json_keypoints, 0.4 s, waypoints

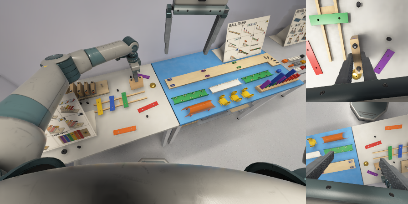R 512 -109 1267, 0 0 -100, 0 100 0, 128. L 713 136 888, 0 1 -100, 93 38 0, 21. Base. Head 1 58. Camera 126 1 1539, 52 1 -85, 2 -100 0
{"right": {"points": [511.9, -108.9, 1387.4, 511.6, -182.8, 1267.3, 511.7, -34.8, 1267.5]}, "left": {"points": [713.3, 134.9, 1007.6, 732.6, 143.7, 887.7, 694.3, 128.1, 887.5]}, "base": [0.0, 0.0, 0.000], "head": [0.021, 1.019]}

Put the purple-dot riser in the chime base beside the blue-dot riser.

{"right": {"points": [511.0, -107.8, 1387.9, 510.8, -181.8, 1267.8, 510.9, -33.8, 1267.9]}, "left": {"points": [686.1, 281.5, 1067.6, 692.8, 289.2, 947.6, 678.9, 274.8, 947.5]}, "base": [-0.1, -0.1, 0.000]}
